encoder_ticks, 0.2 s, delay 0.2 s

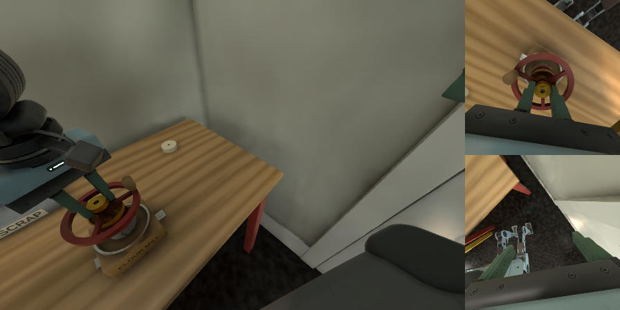R joints 56 131 11 111 -40 104 -156, 299 -399 344, 0 0 -100, 0 -100 0, 110. L joints 144 39 -90 113 -71 95 -63, 446 147 159, 0 0 -100, -66 75 0, 29. Torso joints 303. Base. Camera 223 -29 409, 69 -26 -68, -35 -93 0
2684,3534,2176,3316,1598,3237,275,110,3682,2486,1019,3338,1243,3125,1334,29,303,0,0,2048

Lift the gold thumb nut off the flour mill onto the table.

2685,3533,2175,3316,1598,3238,274,110,3725,2483,969,3336,1266,3093,1915,20,303,0,0,2048
